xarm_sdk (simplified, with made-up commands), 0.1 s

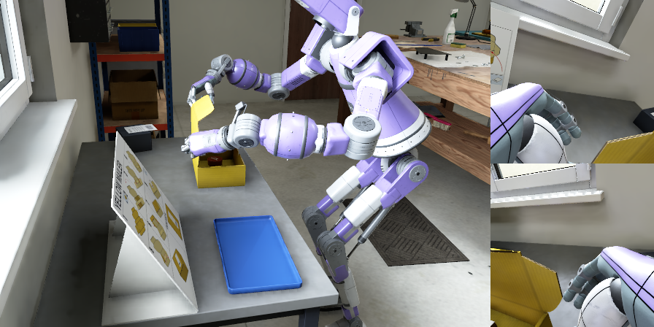R 556 -191 180, -5 66 -75, 99 12 4, 31, tips 15 24 124, 23 69 125, 6 70 125, -10 40 66. L 611 229 175, 2 -81 -59, -100 -3 0, 30, tips 15 -24 124, 24 -70 125, 6 -70 125, -10 -40 66. Base. Camera 728 1490 655, -18 -90 -39, -98 19 2
right.set_servo_cartesian([556.3, -190.7, 179.9, 176.8, -41.5, 99.1])
right.set_gripper_position(274)
right.move_thumb(15.0, 23.5, 124.1)
right.move_index(23.3, 69.5, 125.3)
right.move_middle(6.0, 69.6, 124.9)
right.move_ring(-9.8, 40.4, 65.6)
left.set_servo_cartesian([610.9, 229.0, 175.1, 179.7, -53.9, -88.1])
left.set_gripper_position(269)
left.move_thumb(15.4, -24.3, 124.5)
left.move_index(23.5, -69.7, 125.4)
left.move_middle(6.4, -69.6, 125.3)
left.move_ring(-10.2, -40.1, 66.1)
base.move(0.0, 0.0, 0.0)

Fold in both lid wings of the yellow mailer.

right.set_servo_cartesian([592.2, -185.2, 175.6, 179.2, -50.3, 90.2])
right.set_gripper_position(270)
right.move_thumb(15.2, 23.1, 124.2)
right.move_index(23.3, 69.6, 125.3)
right.move_ring(-9.8, 40.5, 65.7)
left.set_servo_cartesian([610.9, 227.8, 172.2, 179.9, -53.9, -88.3])
left.set_gripper_position(271)
left.move_thumb(16.1, -24.7, 124.3)
left.move_index(23.6, -70.5, 125.4)
left.move_middle(6.6, -70.1, 125.4)
left.move_ring(-10.2, -40.0, 66.1)
base.move(0.1, 0.2, 0.0)
